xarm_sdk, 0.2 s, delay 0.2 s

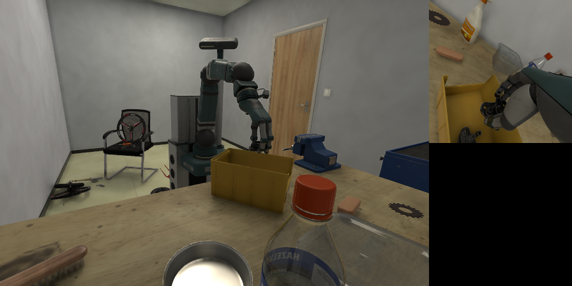R 597 -157 163, 3 3 -100, 93 -36 1, 45, tips 16 15 124, 21 79 125, 4 71 125. Camera 991 -598 326, -79 56 -26, 57 82 3
arm.set_servo_cartesian([597.2, -156.7, 162.9, 179.2, -2.5, 68.8])
arm.set_gripper_position(399)
arm.move_thumb(15.5, 15.0, 124.5)
arm.move_index(21.1, 79.3, 125.3)
arm.move_middle(4.3, 70.9, 125.3)

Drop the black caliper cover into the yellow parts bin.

arm.set_servo_cartesian([602.2, -143.5, 151.4, 178.9, -2.0, 70.8])
arm.set_gripper_position(266)
arm.move_thumb(16.7, 26.9, 122.6)
arm.move_index(21.1, 71.5, 124.4)
arm.move_middle(4.3, 66.7, 124.2)
